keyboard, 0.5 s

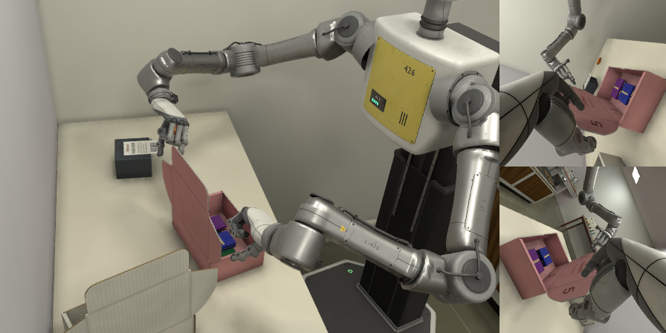R -163 837 1208, -13 80 -58, 73 -32 -60, 32, tips 13 17 134, 16 84 136, 7 47 80, -11 44 71. L 25 838 871, -56 80 20, 13 32 -94, 32, tips 13 -18 134, 17 -84 135, 7 -47 80, -11 -44 72. Base. Camera 1037, 4 58 81, 100 -7 0

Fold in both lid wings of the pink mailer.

R> a10 r2 s10 k1 q6 j2 x1 L> a14 r2 s3 k1 e5 j2 x1
